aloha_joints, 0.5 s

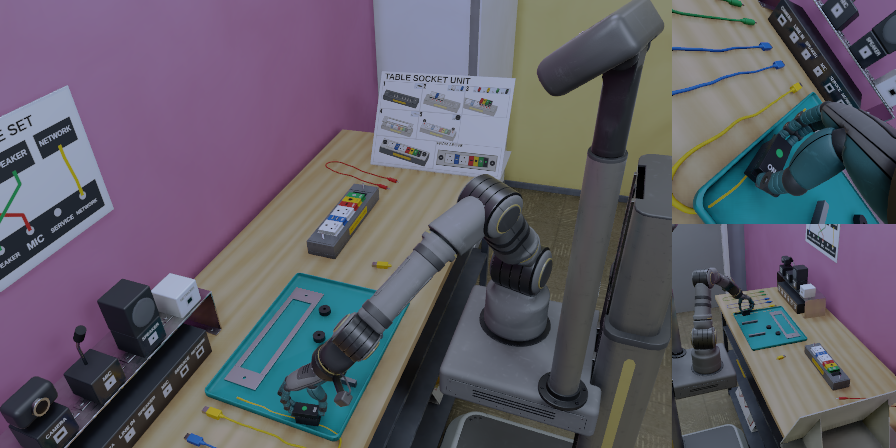R joints -76 26 -18 97 -34 38 75, 359 407 40, 0 0 -100, 98 20 0, 44, tips 13 12 104, 18 68 105, 4 69 105. Torso joints 444. Base. Camera -57 965 900, 40 -73 -56, -90 -43 -10
[-1.332, 0.457, -0.306, 1.702, -0.602, 0.656, 1.304, 0.55, 0.013, 0.012, 0.104, 0.018, 0.068, 0.105, 0.004, 0.069, 0.105, 0.444, 0.000, 0.000, 0.000]

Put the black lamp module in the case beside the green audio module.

[-1.252, 0.258, -0.302, 1.756, -0.556, 0.741, 1.133, 0.36, 0.014, 0.034, 0.100, 0.017, 0.053, 0.103, 0.004, 0.060, 0.103, 0.444, 0.000, 0.000, 0.000]
